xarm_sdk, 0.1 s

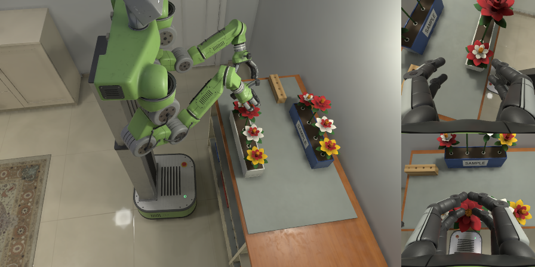R 498 -8 313, 62 4 -79, 9 -100 1, 0, tips 18 -7 145, 18 7 144, -18 14 146, -18 -13 146. L 489 183 271, 21 -59 -78, -94 -34 0, 86, tips 18 51 147, 18 -51 147, -18 -51 147, -18 51 147. Base. Camera 179 -794 1314, 5 53 -85, 100 -6 2
right.set_servo_cartesian([498.4, -7.9, 312.6, 179.2, -38.2, 5.4])
right.set_gripper_position(0)
right.move_thumb(18.4, -7.3, 144.9)
right.move_index(18.4, 6.6, 144.1)
right.move_middle(-18.4, 14.2, 146.3)
right.move_ring(-18.4, -13.1, 146.5)
left.set_servo_cartesian([489.0, 183.0, 270.9, 179.6, -38.6, -69.8])
left.set_gripper_position(578)
left.move_thumb(18.3, 50.9, 146.8)
left.move_index(18.4, -50.8, 146.6)
left.move_middle(-18.4, -51.0, 146.6)
left.move_ring(-18.4, 50.7, 146.8)
base.move(0.0, 0.0, 0.0)

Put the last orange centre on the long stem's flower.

right.set_servo_cartesian([497.7, -8.1, 309.4, 179.2, -38.4, 5.5])
right.move_thumb(18.4, -6.4, 144.5)
right.move_index(18.4, 4.8, 143.6)
right.move_middle(-18.4, 6.3, 143.4)
right.move_ring(-18.4, -5.0, 143.4)
left.set_servo_cartesian([488.4, 182.7, 271.2, 179.7, -38.6, -69.8])
left.set_gripper_position(580)
left.move_thumb(18.3, 51.0, 146.8)
left.move_index(18.4, -51.1, 146.5)
left.move_middle(-18.4, -51.3, 146.6)
left.move_ring(-18.4, 51.0, 146.8)
base.move(0.0, 0.1, 0.0)
